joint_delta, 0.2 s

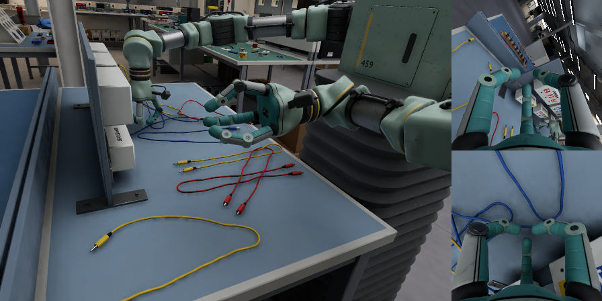R joints 79 43 -90 55 -121 95 152, 602 -410 18, 0 0 -100, 98 21 0, 21, tips 0 -19 133, 16 9 132, -16 9 132. L joints 77 30 -102 130 24 -115 -44, 568 68 215, 99 -13 -10, 10 -1 99, 26, tips 0 21 147, 18 -11 147, -19 -11 147. Torso joints 400. Base. Camera 749 468 384, -41 -79 -46, -90 42 8

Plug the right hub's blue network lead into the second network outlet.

R484495505497500484509499t500500500i501500500m501500500 L500500500500500500500501i500500500m500500500 B500500500
